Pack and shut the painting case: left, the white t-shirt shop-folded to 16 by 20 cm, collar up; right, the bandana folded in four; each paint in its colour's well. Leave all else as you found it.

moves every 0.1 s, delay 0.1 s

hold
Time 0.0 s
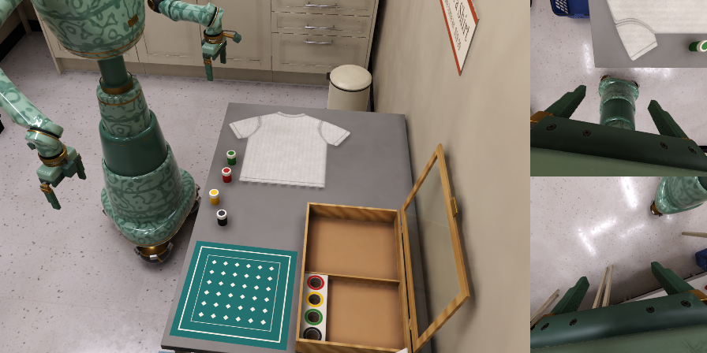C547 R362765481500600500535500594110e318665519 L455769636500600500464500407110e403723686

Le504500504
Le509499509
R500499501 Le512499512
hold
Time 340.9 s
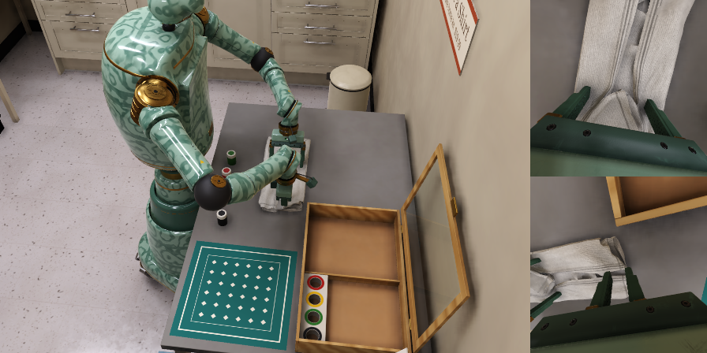C547 R517810513502599516489516402023e467735454 L518821562497596472401500513096e497764646

R518500498494499500500
R518501499494499499500
R515501499496499499500
R510500499498499500500
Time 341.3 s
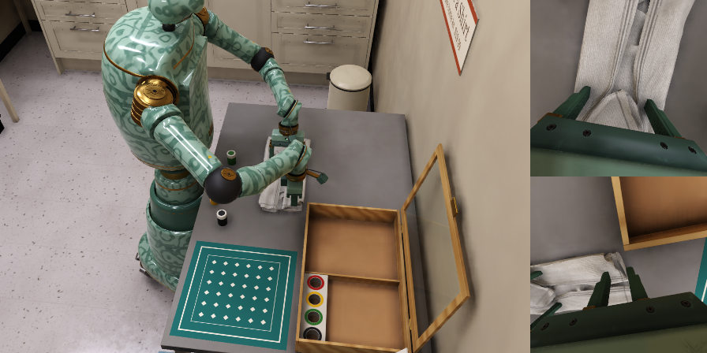C547 R525809512502600507491507401029e473734459 L518821562497596472401500513096e497764646

R505500500499500500500
R502500500499500499503
hold
hold
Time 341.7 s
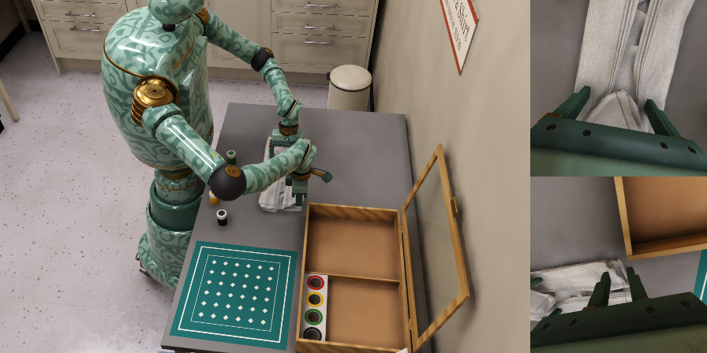C547 R527809512502600505491505401032e475734461 L518821562497596472401500513096e497764646

hold
hold
R500504500
R500508500500500500497
R500511501
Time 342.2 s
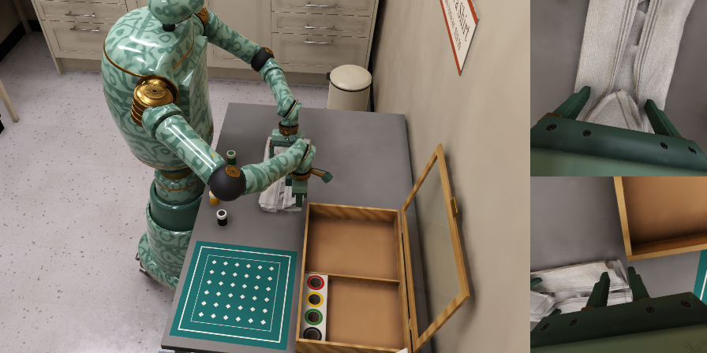C547 R527810512503600505491505401032e475735461 L518821562497596472401500513096e497764646

R501513501
R501514500
R501514500
R501512501
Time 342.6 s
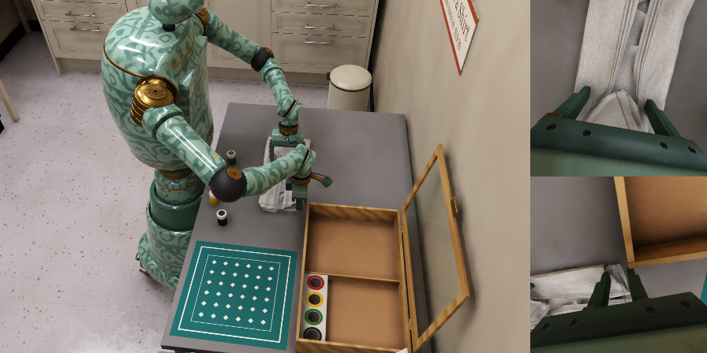C547 R528815512503600505491505401029e475738462 L518821562497596472401500513096e497764646

R501509500500501501500
R500505500
R500502500500500500500
hold
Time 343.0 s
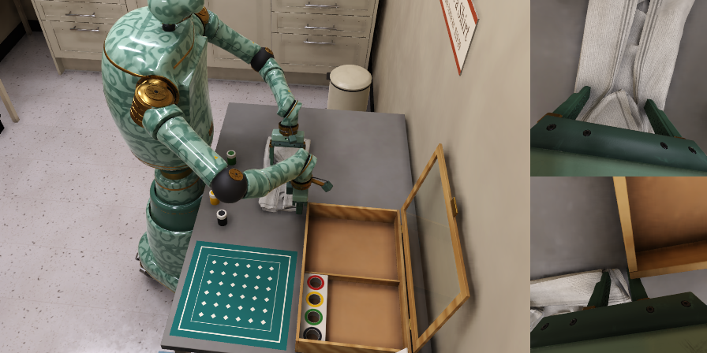C547 R528820512502600505490505401029e476740464 L518821562497596472401500513096e497764646

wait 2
R500500500
R500501500
R500502500
R500503500
hold
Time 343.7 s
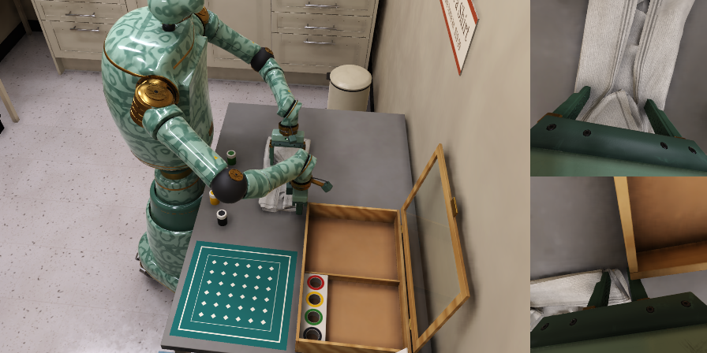C547 R528820512502600505491505401029e476740464 L518821562497596472401500513096e497764646

R500502500
R500502500
hold
hold
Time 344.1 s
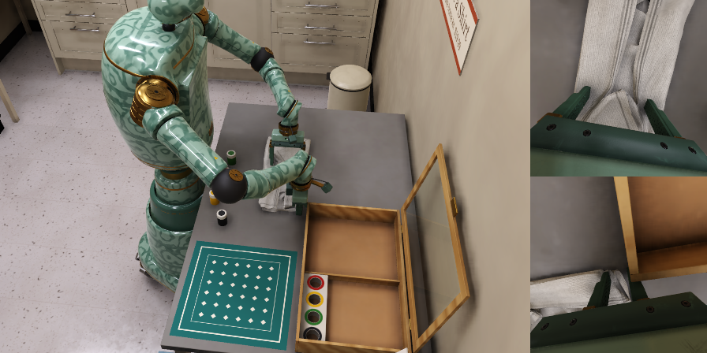C547 R528821512502600505491505401029e475741464 L518821562497596472401500513096e497764646

R500502501500500500494
hold
R500502502500500500490
R500502502
R500502501499500500493
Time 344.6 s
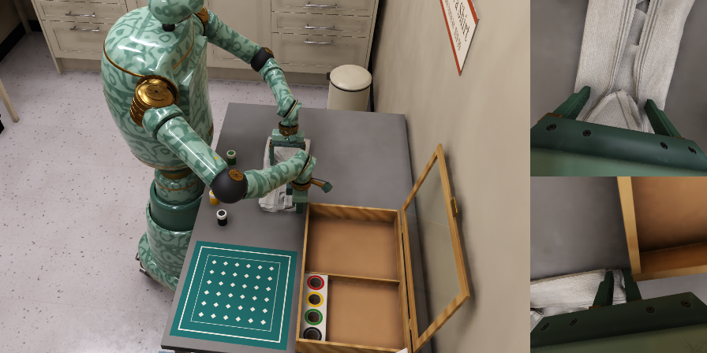C547 R528821513502600506491506401018e476741464 L518821562497596472401500513096e497764646

R500502502
R500502502500500500496
R500502502
R500502501499500500495
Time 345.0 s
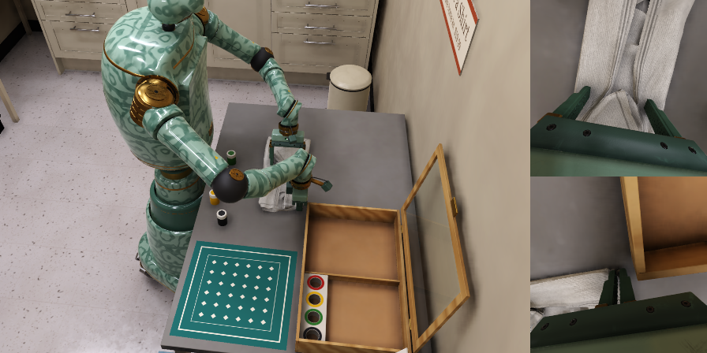C547 R528821514502600505491506401006e476741464 L518821562497596472401500513096e497764646

hold
hold
hold
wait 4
R500499498
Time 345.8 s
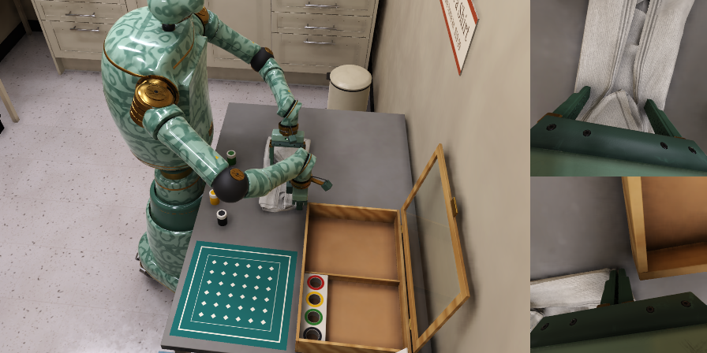C547 R528821514503600505491505401002e476741465 L518821562497596472401500513096e497764646

R499497496
R499496494499500501500
R499497493497500501500
R499498493496500501500 L499502501
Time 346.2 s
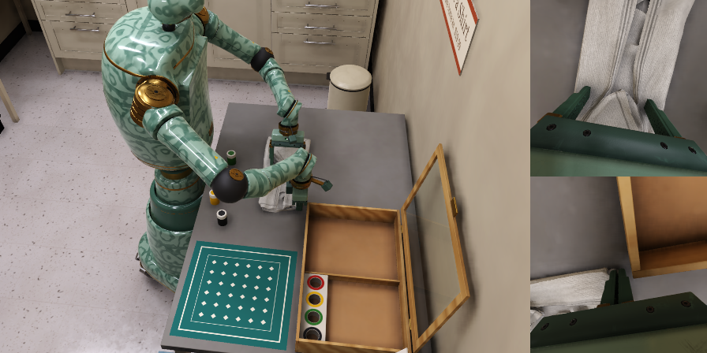C547 R528820512502600504491504401002e476740464 L518821562497596472401500513096e497764646

R499499493495500502500
R499499494495500502500 L500503500
R499499495495499501500
R499499496496500501500
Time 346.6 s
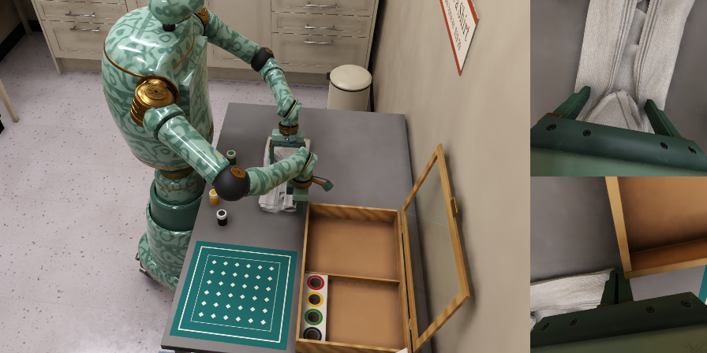C547 R528819509500600497491497400002e477739465 L518821562497596472401500513096e497764646

R499500498497500501500
hold
R500500499
hold
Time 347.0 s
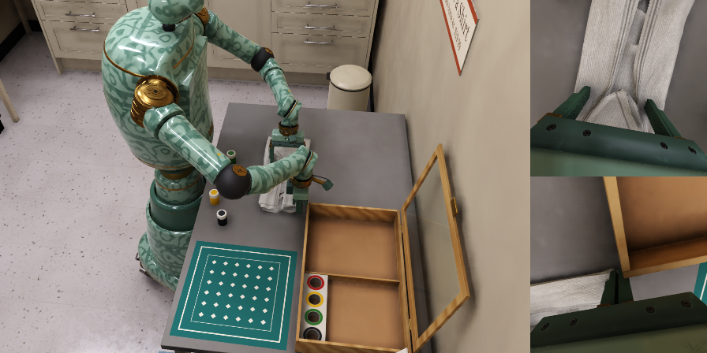C547 R527819509499600493491493401002e478738465 L518821562497596472401500513096e497764646

hold
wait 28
L500495501
L500487502500499500496
L499478501500497500500
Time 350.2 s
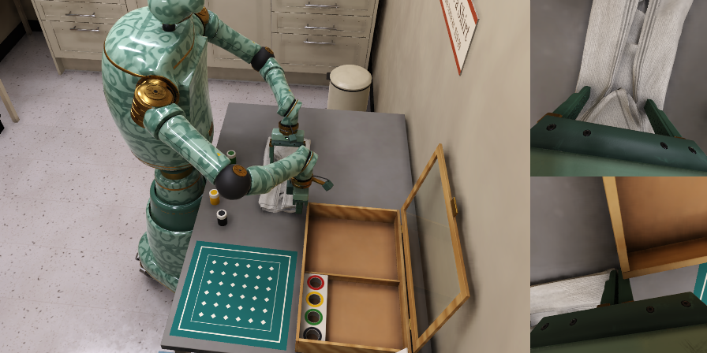C547 R528819509499600493491493401002e478738465 L518819562496596473401500513094e497763646

R499499501501500500500 L497472497501495500488
L492470487502490499500
L487472477502485498493
R500500500501500500500 L486482475502482498500
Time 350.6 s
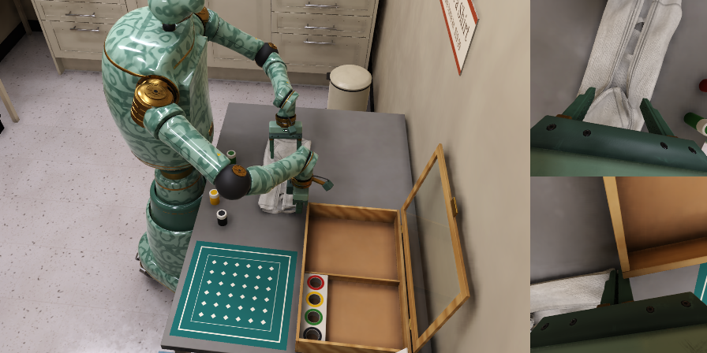C547 R528819509499600494491494401002e478738465 L516807559501597474400501501073e501759646

L486492477500482500493
R500499501501500499500 L487498479499482500500
L487499480500481500493
R500499501501500500500 L487498479500481500500
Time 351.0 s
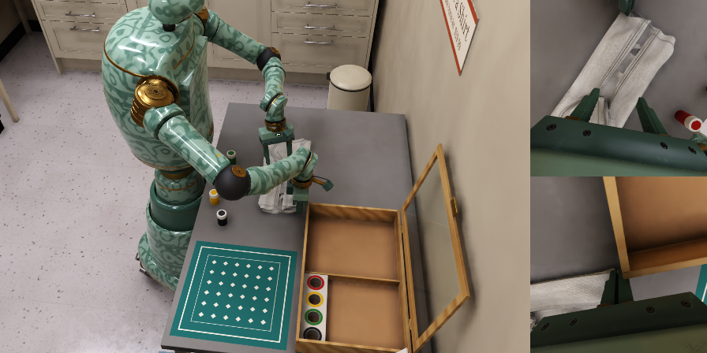C547 R528819509499600496491496400002e477739465 L510804549509597476404502473059e503757636

L488498479499481500493
R500500501501500500500 L489499480499481500500
L489500480499481500492
L490499479499481500500
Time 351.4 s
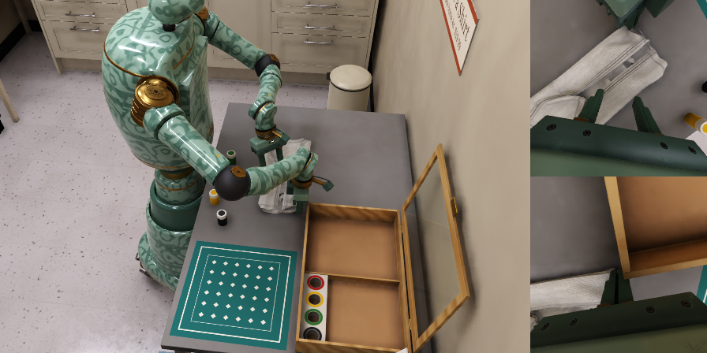C547 R528819509499600497491497400002e477739465 L505804540516596479415502447044e502758625

R500499500501500499500 L491499477499481500497
R500499501 L492502476499482501500
R499499501501500500500 L492504476499482501496
L493507476499482501500
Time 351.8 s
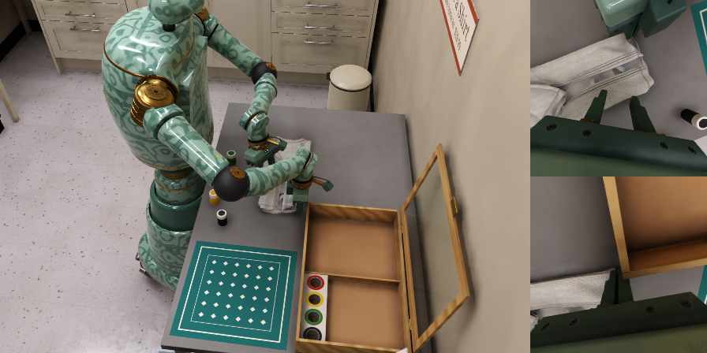C547 R528819509500600498491498400002e477739464 L501804530520596483434501425037e499758613

R500499501501500500500 L493509476499482501500
L495510479499485500500
L496509482499488500497
L497507487499491500500
